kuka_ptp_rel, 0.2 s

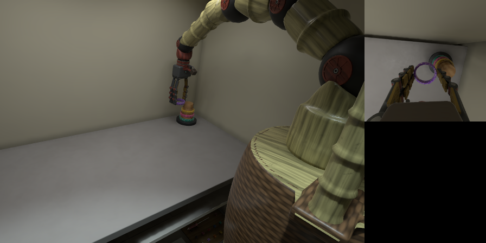R joints 22 61 19 41 1 58 -22, 781 -294 1005, 1 1 -100, 0 -100 -1, 66. Torso joints 433. Base. Camera -41 551 1432, 61 -67 -43, -69 -71 11

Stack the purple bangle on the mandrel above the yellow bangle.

PTP_REL {A1 2.63, A2 3.23, A3 -2.39, A4 -3.20, A5 -0.01, A6 2.38, A7 -2.61}
GRIP(58.3)
